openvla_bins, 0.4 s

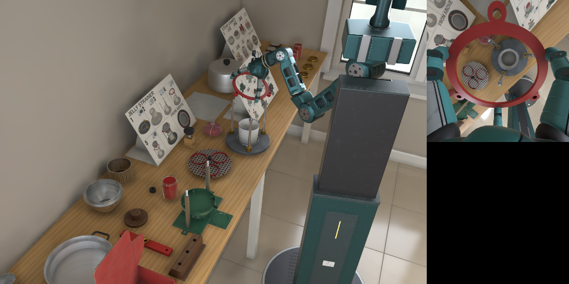R 174 -263 1971, -25 58 78, 92 38 1, 148, tips 0 -94 146, 79 46 147, -82 47 145. Base. Camera 2144, 0 -79 -61

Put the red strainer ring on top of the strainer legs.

128 128 128 128 128 128 255 128 128 128 128 128 128 128 128 128 128 128 128
